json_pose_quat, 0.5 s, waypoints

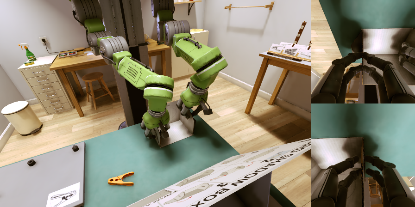R 567 -70 37, -32 0 -95, 1 -100 0, 10, tips 18 -16 146, 18 11 147, -18 14 146, -18 -8 147. L 573 78 91, -37 2 -93, -3 -100 0, 0, tips 18 4 146, 18 -8 146, -18 -7 146, -18 5 145. Base. Camera 975 -194 467, -78 27 -56, 37 93 -7
{"right": {"position": [0.567, -0.070, 0.037], "rotation": [0.002, 0.987, 0.004, -0.162], "gripper": 0.010, "thumb": [0.018, -0.016, 0.146], "index": [0.018, 0.011, 0.147], "middle": [-0.018, 0.014, 0.146], "ring": [-0.018, -0.008, 0.147]}, "left": {"position": [0.573, 0.078, 0.091], "rotation": [0.006, -0.982, 0.016, 0.190], "gripper": 0.000, "thumb": [0.018, 0.004, 0.146], "index": [0.018, -0.008, 0.146], "middle": [-0.018, -0.007, 0.146], "ring": [-0.018, 0.005, 0.145]}, "base": [0.000, 0.000, 0.000]}

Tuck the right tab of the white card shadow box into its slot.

{"right": {"position": [0.566, -0.070, 0.037], "rotation": [0.002, 0.985, 0.004, -0.170], "gripper": 0.000, "thumb": [0.018, -0.001, 0.140], "index": [0.018, -0.014, 0.135], "middle": [-0.018, -0.007, 0.136], "ring": [-0.018, 0.014, 0.134]}, "left": {"position": [0.573, 0.078, 0.090], "rotation": [0.006, -0.982, 0.015, 0.187], "thumb": [0.018, -0.013, 0.136], "index": [0.018, 0.016, 0.132], "middle": [-0.018, 0.016, 0.132], "ring": [-0.018, -0.014, 0.135]}, "base": [0.000, 0.000, -0.001]}
